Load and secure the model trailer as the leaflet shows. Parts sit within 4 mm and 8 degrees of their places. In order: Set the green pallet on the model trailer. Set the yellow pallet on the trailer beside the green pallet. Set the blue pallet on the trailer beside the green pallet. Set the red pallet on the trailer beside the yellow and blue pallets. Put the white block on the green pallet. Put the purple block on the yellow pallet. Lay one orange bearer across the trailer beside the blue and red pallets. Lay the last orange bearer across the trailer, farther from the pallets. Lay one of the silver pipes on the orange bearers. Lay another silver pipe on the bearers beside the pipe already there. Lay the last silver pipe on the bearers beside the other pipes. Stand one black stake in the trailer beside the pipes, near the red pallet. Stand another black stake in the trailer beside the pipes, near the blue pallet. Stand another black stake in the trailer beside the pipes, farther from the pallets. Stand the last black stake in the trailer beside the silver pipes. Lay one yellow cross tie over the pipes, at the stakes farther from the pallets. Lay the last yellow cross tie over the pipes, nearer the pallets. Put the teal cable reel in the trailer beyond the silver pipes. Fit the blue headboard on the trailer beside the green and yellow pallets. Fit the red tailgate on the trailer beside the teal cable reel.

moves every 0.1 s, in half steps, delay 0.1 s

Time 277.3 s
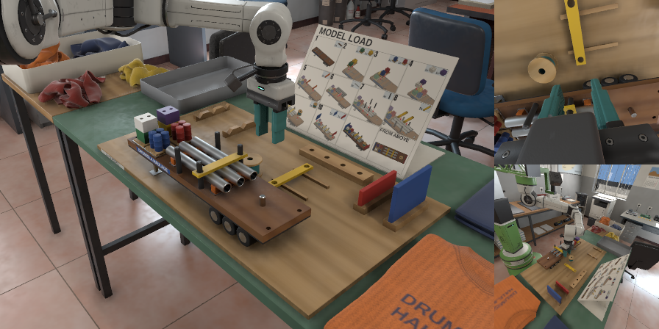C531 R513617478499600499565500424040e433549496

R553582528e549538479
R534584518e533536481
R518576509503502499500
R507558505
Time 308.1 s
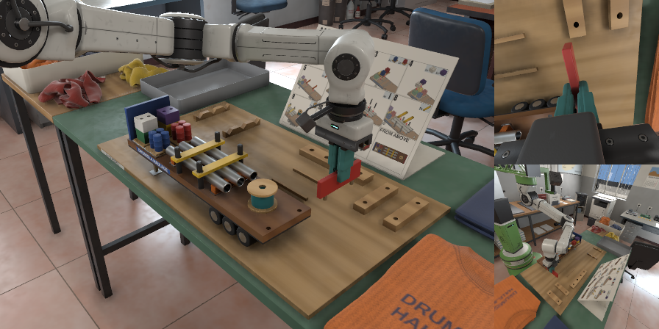C531 R536619440501600501564500423009e462561481

R410486440
R418494446
R432502455e478514506
R454512471
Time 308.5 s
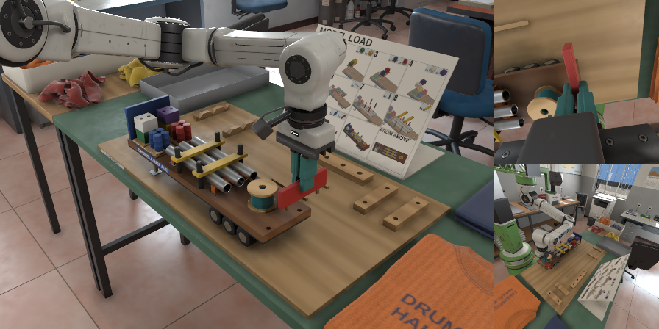C531 R518616428501600500564500423009e456565483

R473518483
R488514491
hold
hold
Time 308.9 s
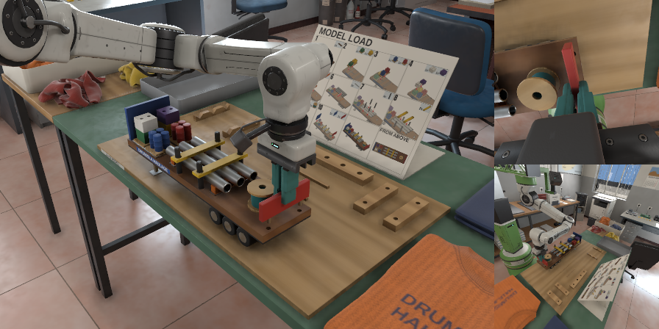C531 R513619425500600500564500423009e454567483

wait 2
R498508499
R499516497
R499518497
R500514500
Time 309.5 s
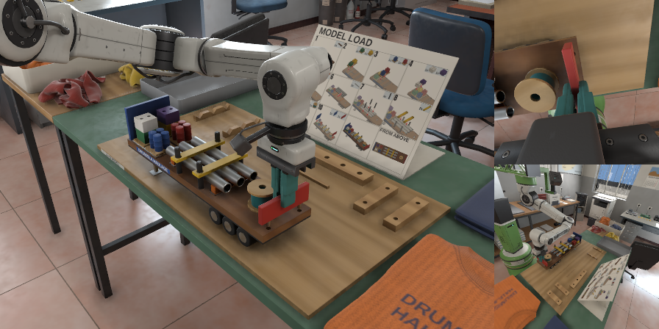C531 R513622425500600500564500423009e454568482

R500516500
R500520500
hold
R500504500
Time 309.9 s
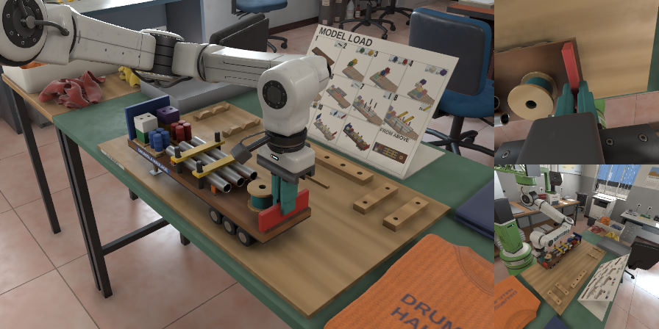C531 R513625425500600500564500423009e453570482

hold
hold
R500504500500500500511
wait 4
R498500499
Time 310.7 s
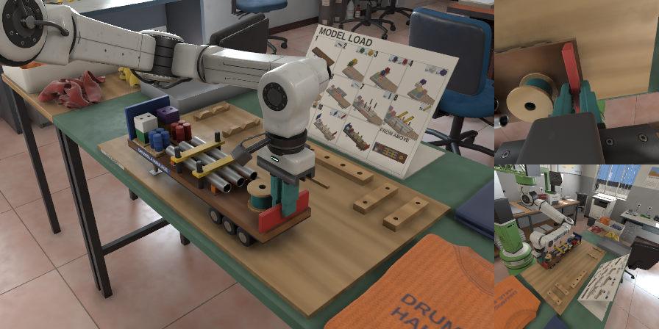C531 R513626425500600500564500423020e453570482

R498494499
R500482500
R500470500
R500462500
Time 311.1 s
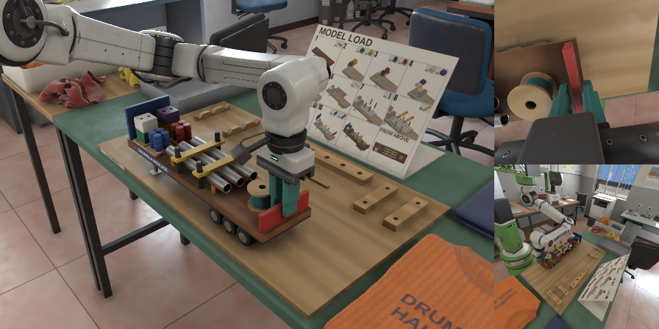C531 R513623425500600500564500423020e454569482

R501452496e512472507
R504440491e522464504
R504428484500500500540e530444506
R504420480500500500540e534426507
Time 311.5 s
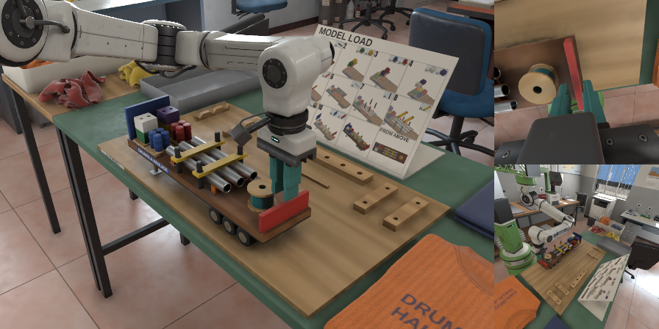C531 R513612423500600500564500423020e458561483

R506420481500500500540e532436502
R505432483500500500540e527448498
R503450486500500500540e520450499
R503466488500500500540e515456500
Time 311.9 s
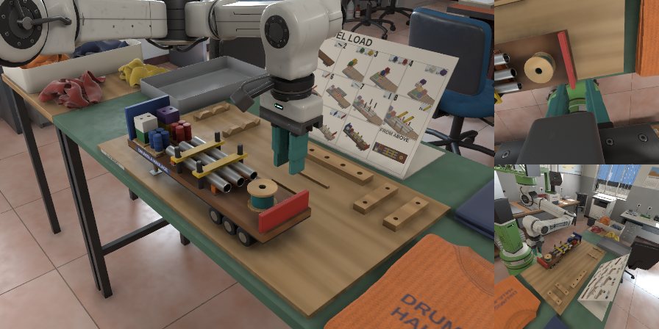C531 R514597420500600500564500423035e464548484

R503480493500500500540e509472499
R501492498500500500540e502490501
R500498500500500500537e499494502
hold
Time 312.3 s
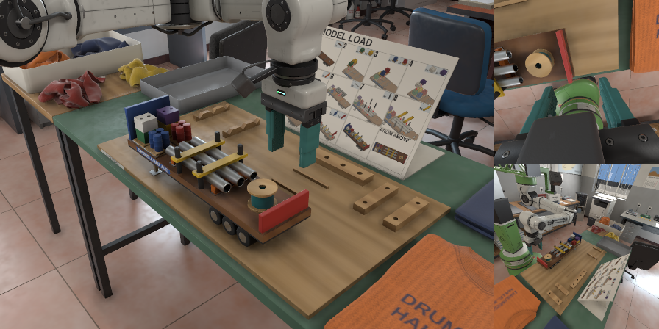C531 R515593418500600500564500423071e465544483

hold
hold
hold
hold
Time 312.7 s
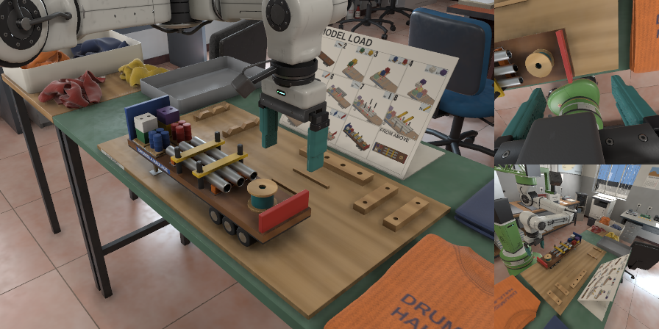C531 R515593418501600500564500423094e465544484

hold
hold
hold
hold
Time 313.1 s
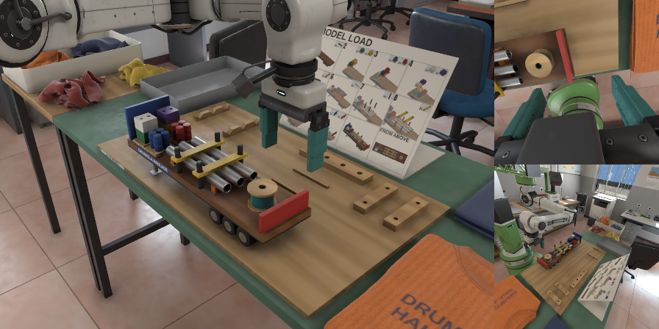C531 R515593418501600500564500423094e465544484

hold
hold
hold
hold
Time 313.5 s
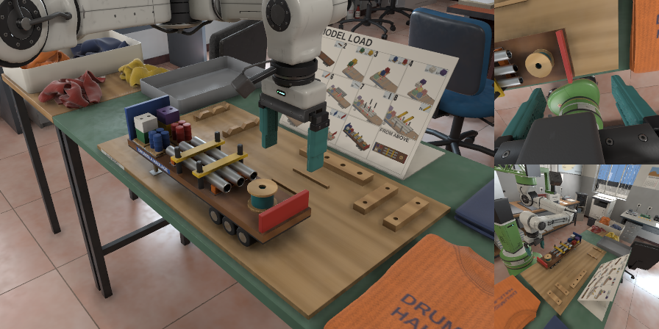C531 R515593418501600500564500423094e465544484

done
